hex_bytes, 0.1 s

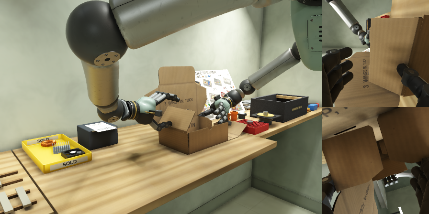R 194 241 1011, -69 29 -66, 60 -27 -75, 118, tips 0 -69 145, 23 67 147, 0 67 147, -23 67 147. L 31 177 846, 78 15 61, -13 99 -8, 72, tips 0 45 145, 23 -45 146, 0 -45 146, -23 -45 146. Base. Camera 321, 0 19 98, 100 0 0

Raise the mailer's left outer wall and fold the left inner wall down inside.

800800800800800800163800800800800800800800800800800800800800800800800800800687800800800800800800800800800800800800800800800
